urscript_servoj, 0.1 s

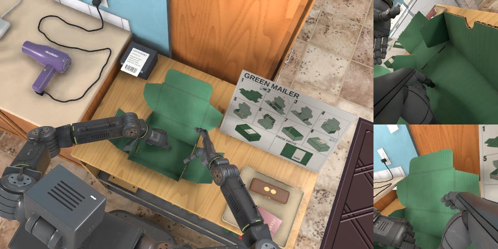R joints 40 57 -70 104 88 -16 40, 483 -110 907, -12 82 -55, 99 9 -8, 81, tips 13 -26 94, 17 105 94, 3 105 95, -10 106 92, -25 101 75. L joints 38 27 -65 88 61 -49 -37, 467 10 792, 11 0 -99, -15 99 -1, 57, tips 13 10 103, 13 -84 105, 5 -37 62, -8 -34 55, -18 -33 50. Torso joints 773. Base. Camera 86 -252 2230, 33 13 -94, 41 -91 2
servoj([0.7063, 1.0005, -1.2253, 1.8174, 1.5376, -0.2768, 0.6981]) # right
rq_move(0) # right
set_thumb([0.013, -0.026, 0.094]) # right
set_index([0.017, 0.105, 0.094]) # right
set_middle([0.003, 0.105, 0.095]) # right
set_ring([-0.010, 0.106, 0.092]) # right
set_little([-0.025, 0.101, 0.075]) # right
servoj([0.6605, 0.4688, -1.1397, 1.5385, 1.0730, -0.8635, -0.6522]) # left
rq_move(74) # left
set_thumb([0.013, 0.010, 0.103]) # left
set_index([0.013, -0.084, 0.105]) # left
set_middle([0.005, -0.037, 0.062]) # left
set_ring([-0.008, -0.034, 0.055]) # left
set_little([-0.018, -0.033, 0.050]) # left
set_torso([0.773])
set_base([0.000, 0.000, 0.0000])

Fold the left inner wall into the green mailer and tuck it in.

servoj([0.7017, 0.9409, -1.2407, 1.7620, 1.4857, -0.2644, 0.7241]) # right
set_index([0.017, 0.104, 0.094]) # right
servoj([0.6527, 0.4596, -1.1486, 1.5081, 1.0735, -0.8558, -0.6666]) # left
rq_move(121) # left
set_thumb([0.016, 0.006, 0.103]) # left
set_index([0.015, -0.075, 0.107]) # left
set_middle([0.005, -0.037, 0.061]) # left
set_torso([0.772])
set_base([0.000, 0.000, 0.0001])
